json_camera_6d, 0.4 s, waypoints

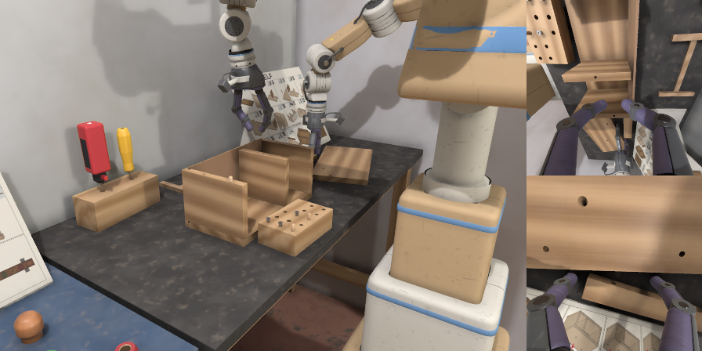R 163 -60 1309, 0 94 35, -29 34 -90, 110, tips 0 -64 146, 0 63 147. L -19 -119 983, 17 87 46, -81 -14 56, 20, tips 0 19 146, 0 -18 147. Base. Camera 430, 0 -93 -36
{"right": {"position": [0.163, -0.060, 1.309], "rotation": [0.958, 0.104, -0.268, -0.287, 0.339, -0.896], "gripper": 0.110, "thumb": [0.000, -0.064, 0.146], "index": [0.000, 0.063, 0.147]}, "left": {"position": [-0.019, -0.119, 0.983], "rotation": [-0.555, 0.472, -0.685, -0.814, -0.139, 0.564], "gripper": 0.020, "thumb": [0.000, 0.019, 0.146], "index": [0.000, -0.018, 0.147]}, "base": [0.000, 0.000, 0.000]}

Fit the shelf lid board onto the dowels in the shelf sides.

{"right": {"position": [0.164, -0.059, 1.310], "rotation": [0.958, 0.106, -0.267, -0.287, 0.342, -0.895], "gripper": 0.110, "thumb": [0.000, -0.064, 0.146], "index": [0.000, 0.063, 0.147]}, "left": {"position": [-0.019, -0.119, 0.983], "rotation": [-0.555, 0.472, -0.685, -0.814, -0.139, 0.564], "gripper": 0.020, "thumb": [0.000, 0.019, 0.146], "index": [0.000, -0.018, 0.147]}, "base": [0.000, 0.000, 0.000]}
